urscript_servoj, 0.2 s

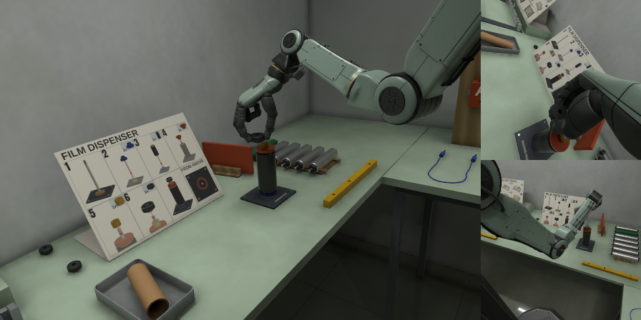R joints -30 25 87 31 -90 -52, 530 394 226, 1 0 -100, 3 100 0, 32, tips 20 29 148, 31 81 150, 8 80 150, -13 51 67. Torso joints 801. Camera -444 449 538, 93 0 -37, -3 -100 -8
servoj([-0.5272, 0.4347, 1.5207, 0.5324, -1.5688, -0.9071])
rq_move(184)
set_thumb([0.020, 0.029, 0.148])
set_index([0.031, 0.081, 0.150])
set_middle([0.008, 0.080, 0.150])
set_ring([-0.013, 0.051, 0.067])
set_torso([0.801])

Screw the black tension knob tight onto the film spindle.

servoj([-0.4736, 0.5193, 1.4397, 0.5808, -1.6456, -1.0134])
rq_move(217)
set_thumb([0.022, 0.059, 0.139])
set_index([0.029, 0.065, 0.146])
set_middle([0.008, 0.066, 0.144])
